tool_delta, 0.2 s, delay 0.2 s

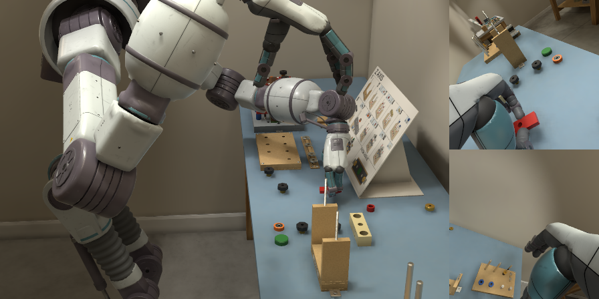R 120 345 1014, 1 100 1, 97 -1 -24, 119, tips 21 -14 152, 30 130 154, 6 130 155. L 276 865 1541, 0 100 1, 4 -1 100, 7, tips 24 -38 133, 26 -76 135, 9 -55 79. Base. Camera 1696, -1 42 91, 100 3 0

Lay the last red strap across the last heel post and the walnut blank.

R500500500500500500500t500500500i500500500m500500500 L526596487500501499493t501496499i500505498m500501501 B500500500
